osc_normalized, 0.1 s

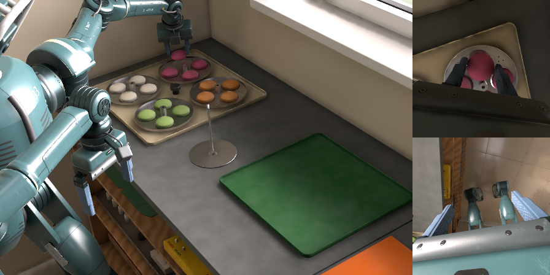R 352 0 994, 0 0 -100, 0 -100 0, 110. L -100 849 821, -18 29 -94, 82 58 2, 52. Base. Camera 1168 -748 1824, -50 67 -55, 83 55 -9

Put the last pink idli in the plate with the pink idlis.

[0.000, 0.000, 0.000, 0.000, 0.000, 0.000, -1.00, 0.000, 0.001, 0.002, 0.005, 0.003, 0.010, 0.09, 0.000, 0.000, 0.000]
